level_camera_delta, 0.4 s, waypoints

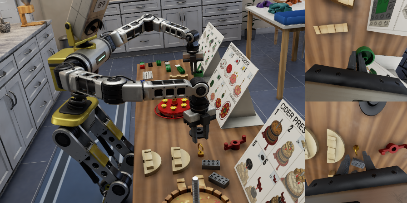R 118 642 957, 0 100 0, 90 0 44, 38. L 172 629 1595, 1 100 0, 99 -1 -11, 5. Base. Camera 1506, -4 44 90, 100 10 0

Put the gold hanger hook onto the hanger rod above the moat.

R500500500 L434411391500557501495 B500500500
